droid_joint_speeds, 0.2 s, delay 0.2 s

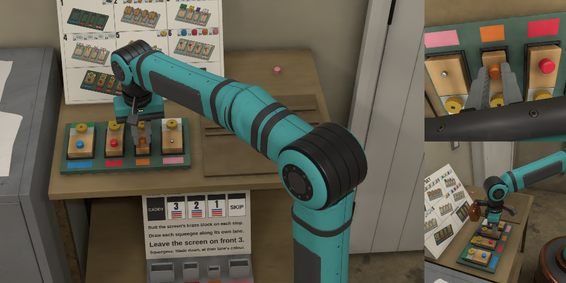R joints -19 0 104 0 75 30, 621 195 53, 0 0 -100, 19 98 0, 17. Camera -591 485 1211, 68 -26 -69, -37 -93 -1

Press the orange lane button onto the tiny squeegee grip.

[0.00, 0.00, 0.01, 0.00, 0.00, 0.00, 0.72]
